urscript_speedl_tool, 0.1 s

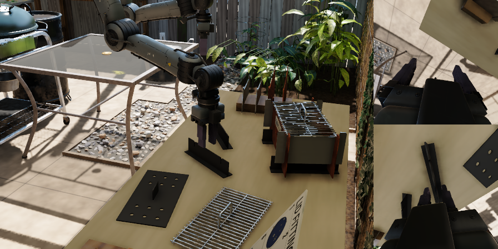R 65 582 1189, 0 100 0, -82 0 -57, 30. L 73 444 1830, 0 100 0, 0 0 -100, 94. Base. Camera 661, 0 40 91, 100 0 0

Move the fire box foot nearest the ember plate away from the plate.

speedl(in_tool([-0.005, -0.003, 0.049, 0.00, 0.00, 0.00]), a=5) # right
rq_move(173) # right
speedl(in_tool([0.000, 0.000, 0.000, 0.00, 0.00, 0.00]), a=5) # left
rq_move(0) # left
set_base([0.000, 0.000, 0.00])
